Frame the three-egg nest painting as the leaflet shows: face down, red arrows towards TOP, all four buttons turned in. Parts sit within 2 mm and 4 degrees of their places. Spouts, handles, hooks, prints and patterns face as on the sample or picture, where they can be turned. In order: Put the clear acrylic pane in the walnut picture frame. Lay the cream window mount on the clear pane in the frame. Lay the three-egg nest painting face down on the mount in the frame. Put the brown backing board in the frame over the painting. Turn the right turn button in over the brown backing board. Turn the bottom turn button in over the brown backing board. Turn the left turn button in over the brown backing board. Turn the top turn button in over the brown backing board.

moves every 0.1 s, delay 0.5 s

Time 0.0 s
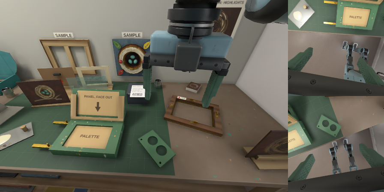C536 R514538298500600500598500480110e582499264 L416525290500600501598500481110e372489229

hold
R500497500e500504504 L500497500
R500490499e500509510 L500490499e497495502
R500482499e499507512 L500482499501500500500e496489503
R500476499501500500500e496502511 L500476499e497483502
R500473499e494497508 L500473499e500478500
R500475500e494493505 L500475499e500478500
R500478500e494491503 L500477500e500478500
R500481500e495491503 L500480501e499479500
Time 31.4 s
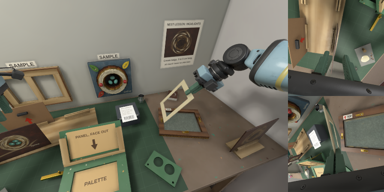C536 R546576358446582518584555502002e598528274 L373577321488599494542500409034e355542254

hold
hold
R500499500 L500500500
hold
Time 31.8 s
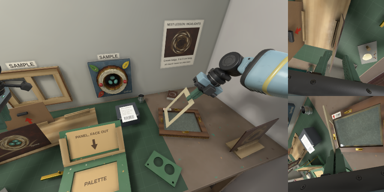C536 R549583359448584514584553492002e596532276 L370583320479597489548500412034e355543255

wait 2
R499503500 L500503500
R498507500501501500500 L500506500
R498508500 L500509500
R499507500 L500511500
R499504502 L500513500501500500500
R498502503 L500514500
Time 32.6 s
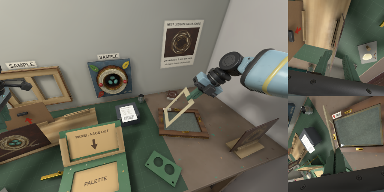C536 R549583359448584514584553492002e596532276 L370583320479597489548500412034e355543255

R498504500502500499500 L500514500
R498507496504500499500 L500514500
R499507495504500500500 L500513500
R499505496503500500500 L500512500
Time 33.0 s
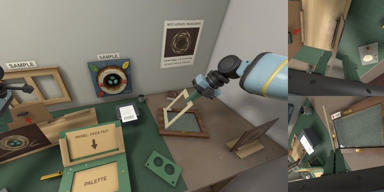C536 R548586359448584515584553492002e596533276 L370587320479597489548500412034e355543254

R498503498 L500510500
R497501499500500500531 L500507500500500500466
hold
L500501501
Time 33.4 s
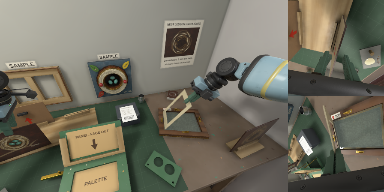C536 R547588358449584518585553493002e598533275 L370593320479597490548501412034e355545253

hold
R501500500 L500499500
R505503500 L500491500
R512507500 L500480501
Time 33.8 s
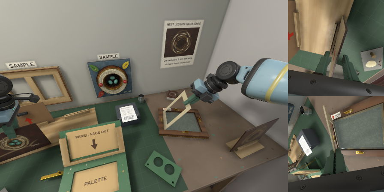C536 R546589357449584520585553495009e600533274 L370597320479597490548501412024e355545253

R518513499 L499465505
R522517498 L498454509501500500500
R523520498 L500444514501501498500
R522521498 L503440517501503497500e508479518
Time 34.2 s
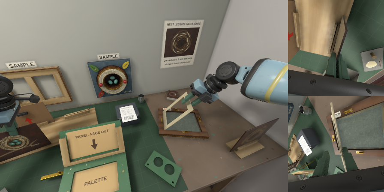C536 R546590357449584520585553495033e600533274 L370597320479597490548501412003e355545253

R520523498 L510440518503505495500e511475518
R518525498 L519443517504504492500e512469514
R515526498 L531446516507496489500e513464510
R513526499 L541452514509486487500e512465504
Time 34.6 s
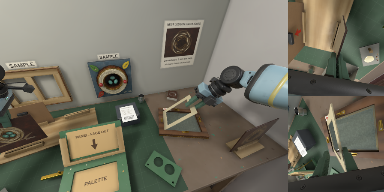C536 R553594357449584520585553495033e603537273 L369584322479597490548501412003e356542255

R509527499 L545464510508473485500e510470500
R506525500 L545475507506464483500e506480498
R503521499 L544485505502459483500e503491499
R501511500 L543491504499458482500
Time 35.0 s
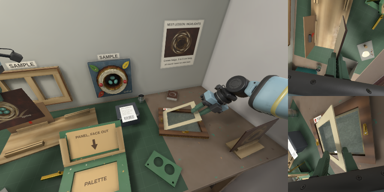C536 R562604356449583520584553495033e606543271 L373559329487599495543501410003e360531263

R503506500 L542496503495457481500
R506501500 L540498502492458481500
R508498500 L539501501489458481500
R509496499 L538503500487459481500
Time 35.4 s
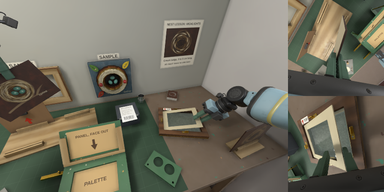C536 R566616356448583519584553495033e605550272 L392542334508599506572498431003e364518264

R507489499501499500500 L538505500485460481500
R504478498502498500500e508485495 L538506500482460481500
R499465497506495500500e513478491 L537507500479461480500
R493455495511492501500e519477484 L536509500477463480500
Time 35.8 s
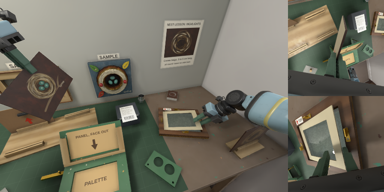C536 R568619356449583520584553495033e605552272 L410539336529595513595473487003e365517264

R482448492516488502500e521477480 L534511500477467481500
R472446489520485502500e521480478 L531512501478472483500
R464448487522483502500e517484481 L524511502483480487500
R458452486523482502500e513488484 L516509502488487492500
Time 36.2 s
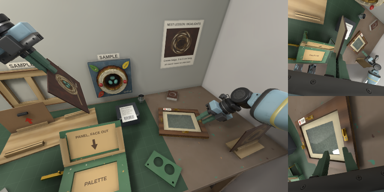C536 R570614356448583520584553497033e607549270 L427540336546587516573452548003e365517264

R453454485524482503500 L508505501494493496500
R450458484523482503500
R448460484524481503500
R447463483524481502500e498500502
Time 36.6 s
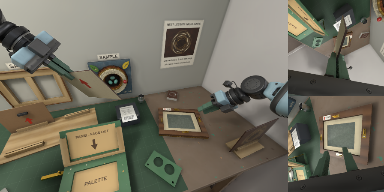C536 R563593352443576530582553523033e616539263 L441544337562577515526461588003e365517265

R446466483524481502500e494502507
R443466483525481503500e490503511
R443471483525481503500 L500500500500500499500e499504501
R442471483526480503500
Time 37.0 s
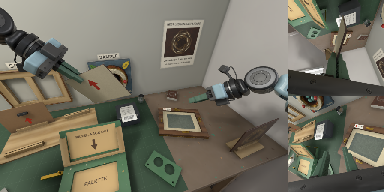C536 R544573345431562537569541560033e620536258 L446546337566574515512470595003e366517266

R445478485524481502500
R449481487523483503500
R461490491518486502500e478517518
R475496496513490502500e484513512
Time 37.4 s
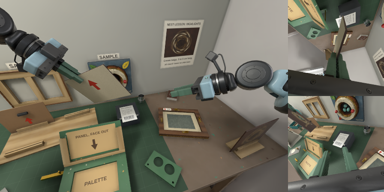C536 R521558338419546536547516587033e617537261 L446547337566574515512470595003e366517266

R488498499507495501500e491508506
hold
hold
hold
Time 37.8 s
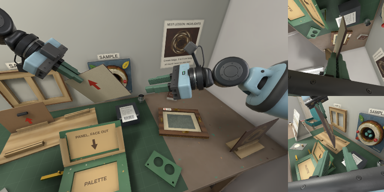C536 R500548331410533527524486596033e608543270 L446546337566573515512470595003e365518266

hold
R492502503501500500500
R482504505
R475507506
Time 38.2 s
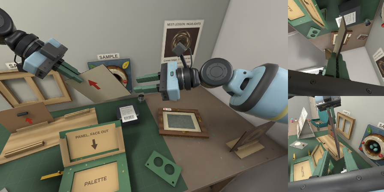C536 R490546329406527520512471595033e603546273 L446546337566573515512470595003e365518266

R473508507500500499500
R475508506e479497511
R480506505501500500468e483497508
R488503503
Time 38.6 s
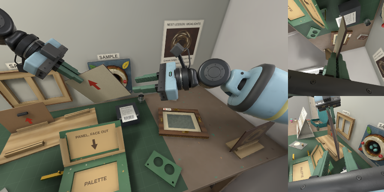C536 R488547330406527521512470595033e602547274 L446546337566573515512470595003e365518266

R496501501500500500500
hold
hold
hold
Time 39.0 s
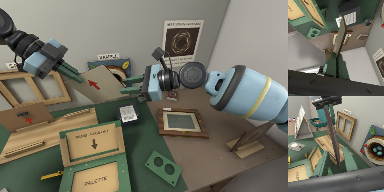C536 R477550333406527520512470595033e594547278 L446547337566573515512470595003e366518266

hold
hold
L500500500500500500513
hold
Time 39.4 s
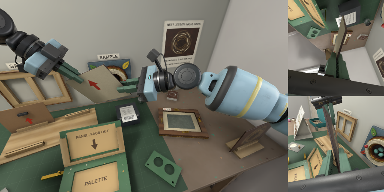C536 R475551333406527521512470595008e591547280 L446547337566573515512470595003e365518266

hold
hold
R502499500 L499499500500500500518
R509498500497502500500 L494495499499500501500
R520498502493506500500 L486490499499499502500
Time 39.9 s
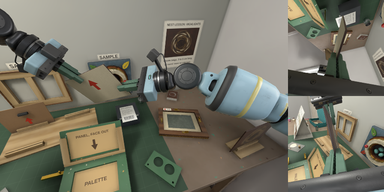C536 R475551333406527520512470595003e591547280 L446547337567573515512470595009e365518266

R536499507485511499500 L473488500498497504500
R549502512477516498500e527471483 L460489502497495506500
R557505518471521497500 L448495506496492509500
R560510522468524497500 L442503509494490512500
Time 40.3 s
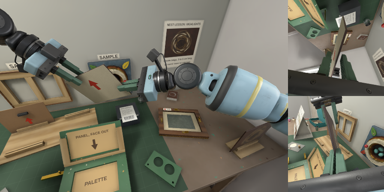C536 R476551333406528521512470595003e591546280 L446547337566573515512470595030e365518266

R561514524466525497500e512473486 L439511511493489513500
R561517524465525497500e506475489 L440516513493489514500
R558519523465525496500e499481495 L441520514493489514500
R557521522466525496500e494489501 L441522514493488515500
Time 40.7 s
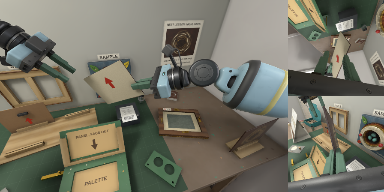C536 R490551336411535528526490596003e600539274 L434542337562577516509473596034e364519263

R553528520466525496500e488496508 L443525514493488515500
R550533519467525497500e482501514 L444527515493488515500
R542539516470522497500 L445530515492488515500
R532540512475518497500 L447531514492488516500
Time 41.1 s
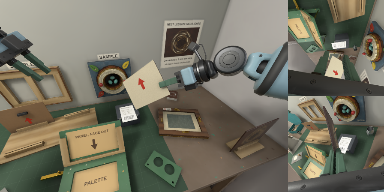C536 R515556346425556535559532575003e607526268 L409546341545588516498483599034e363519262

R519536507482513498500 L448534514492487516500
R509526503491507499500e493517508 L450535514493487516500
R503514500497503499500e499510504 L457535512494488515500
Re501504501 L465534509494490514500
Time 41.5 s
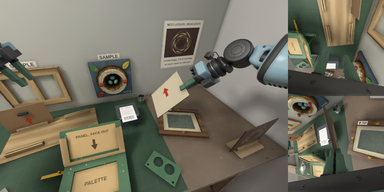C536 R539568355441577526581554525003e602524270 L384556347523597512483492598034e365517265

L477527506495492511500
L488521503497495508500
L496511502499498504500
hold
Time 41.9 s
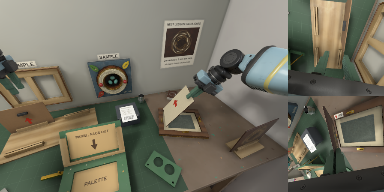C536 R548581359447584515584554494003e595531276 L365568351503600503469498595034e371517274

L500500500
hold
R500501501
R499504501 L500503500
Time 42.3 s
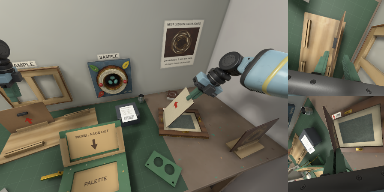C536 R549583359448584514584553492003e596532276 L351582354485599493455499590034e377521283

R498506501 L499506500
R498507500 L499510499
R499506500 L499512499500500501500
R499505501 L499514500
R499503503 L499514500
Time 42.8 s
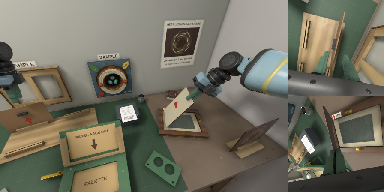C536 R549583359448584514584553492003e595532276 L351583355484598493455499589034e377521283

R499503500502501500500 L500514500
R498504496504501500500 L500515499
R499504495504500500500 L500514499
R498504496503500500500 L500513500
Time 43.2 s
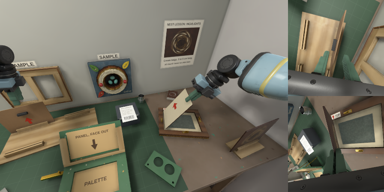C536 R548586359448584514584553492003e595534277 L351586354483598493455499589034e376522283

R497502498 L500511501
R497501500500500500529 L500507501500500500466
L500504500
R499501500 L500501500
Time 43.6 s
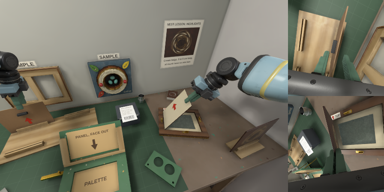C536 R547588359448584516584553493003e597534276 L351592354483598493455499589034e376525284

hold
hold
hold
R501501500 L500498500
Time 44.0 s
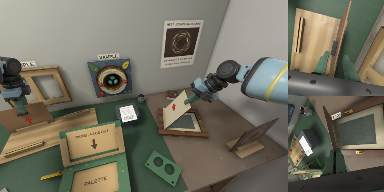C536 R547589358448583519584553494007e599534274 L351597354483598493455499589031e376526284

R506504499 L500491500
R512507499 L501481500
R518512498 L506468499501501499500
R522516498 L513459497501502499500
R523520498 L527456494503505497500
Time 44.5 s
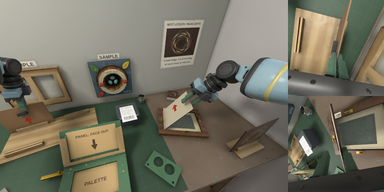C536 R546589358448583519584553494032e599534275 L351598354483598493455499589002e376527284

R522523498e506511498 L541458492504507495500
R520524498 L548463490504509494500
R518525498 L552467488504510494500
R515526499 L554471488505510494500
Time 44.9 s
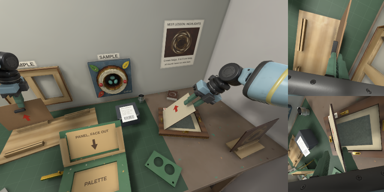C536 R551592358448583519584553494032e601536273 L352590354483598493456499590002e376523283

R512526499 L556472488505510494500e494494486
R509528499 L558474488505510493500
R506527499 L557476488505510493500
R503520500 L558477488506511493500
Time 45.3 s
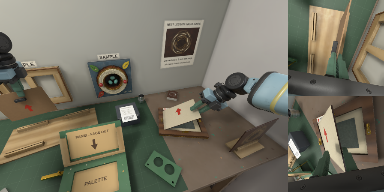C536 R560601357448583519584554494032e604541272 L367572352489599500465496593002e372515274

R501512500 L560478488506511493500
R503505500 L560480488505511493500
R505501499 L560481488505511493500
R508499499 L561483487506511492500
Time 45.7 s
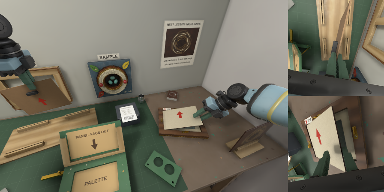C536 R566613357448583519584554494032e605549272 L391560347498600509478491597002e370511268

R509497499500499500503 L560485487506511492500
R507488499e503491499 L557488488505510493500
R504479498502498500500 L551492490505509494500
R500465497506495500500 L539497492504507495500
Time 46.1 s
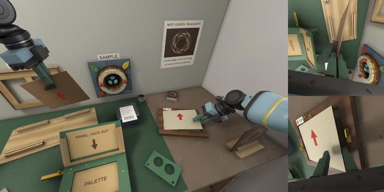C536 R567619357448583520584554494032e604553272 L416551342509598517493484598002e372506266

R493454495511492501500 L526499494502505497500
R482447492516488501500e521475482 L513500498501502498500
R472446489520485502500e520477481 L504500500
R463448487522483502500e517484482
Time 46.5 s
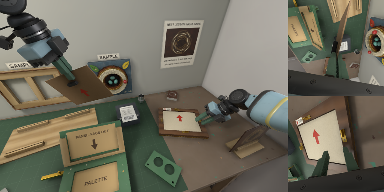C536 R570617356448583519584554495035e605551271 L441544336522595523506475597002e377500268

R457452485523482502500e513489485 Le498503502
R453455484524482503500e509491489
R451457484524482503500
R448461484524481503500
